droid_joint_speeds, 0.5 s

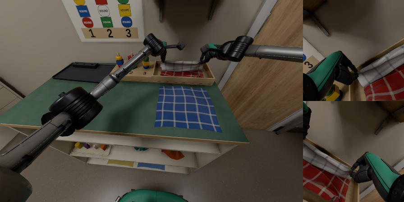R joints 122 44 -116 82 -133 30 -108, 771 -211 91, 44 11 -89, 90 2 44, 0, tips 16 41 123, 16 55 125, 7 45 62, -10 43 56, -22 41 51. L joints 85 8 -53 62 17 -55 46, 795 0 93, 43 -12 -89, -90 5 -44, 0, tips 15 -31 123, 18 -44 123, 6 -45 63, -10 -43 56, -22 -42 51. Torso joints 141. Base. Head 6 31. Camera 204 9 355, 68 8 -73, 10 -100 -3

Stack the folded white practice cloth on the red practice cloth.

[-0.04, 0.09, 0.01, 0.16, -0.13, 0.06, 0.10, 1.00, 0.000, 0.000, 0.000, 0.000, 0.000, 0.000, 0.000, 0.000, 0.000, 0.000, 0.000, 0.000, 0.000, 0.000, 0.000, -0.10, 0.11, -0.08, 0.24, -0.01, -0.09, 0.11, 1.00, 0.000, 0.000, 0.000, 0.000, 0.000, 0.000, 0.000, 0.000, 0.000, 0.000, 0.000, 0.000, 0.000, 0.000, 0.000, 0.000, 0.000, 0.000, 0.000, 0.00, 0.00]
